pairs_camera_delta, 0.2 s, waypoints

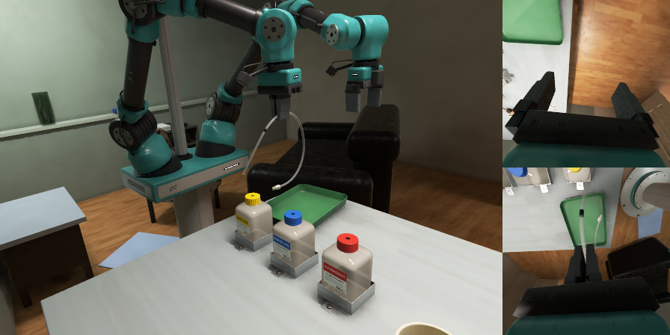R 72 -130 770, 8 94 33, -72 -17 67, 5. L 318 -178 895, 7 94 34, 77 -27 58, 94. Camera 433, -7 -94 -34

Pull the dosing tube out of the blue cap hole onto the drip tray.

R: position x=-4 y=-1 z=+6 rotation rx=+0.5 ry=-1.0 rz=+0.2 grip=-5 | L: position x=+0 y=+0 z=+0
